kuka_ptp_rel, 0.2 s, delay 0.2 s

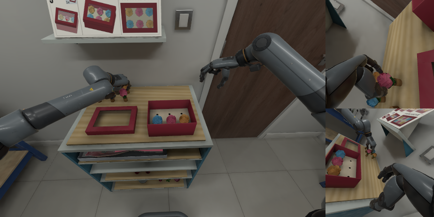R joints 45 68 -23 98 102 -70 -26, 621 -244 200, 8 15 -99, 53 83 17, 66, tips 17 5 123, 27 88 125, 6 88 125, -13 40 66. L joints 54 61 -56 98 48 -44 6, 716 208 95, 39 22 -90, -70 70 -13, 24, tips 16 -18 124, 26 -73 125, 6 -44 71, -13 -41 63. Torso joints 565. Base. Head -2 45. Camera 132 -3 522, 71 -2 -71, -3 -100 0

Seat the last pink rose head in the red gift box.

R: PTP_REL {A1 0.08, A2 -0.12, A3 -0.08, A4 -0.22, A5 -0.02, A6 -0.05, A7 -0.11}
R: GRIP(65.5)
L: PTP_REL {A1 -1.31, A2 5.43, A3 2.76, A4 8.78, A5 0.79, A6 -3.13, A7 3.39}
L: GRIP(9.1)
L: SET_middle({middle_x 0.0, middle_y 0.0, middle_z -1.9})
L: SET_ring({ring_x 0.0, ring_y 0.0, ring_z -1.6})
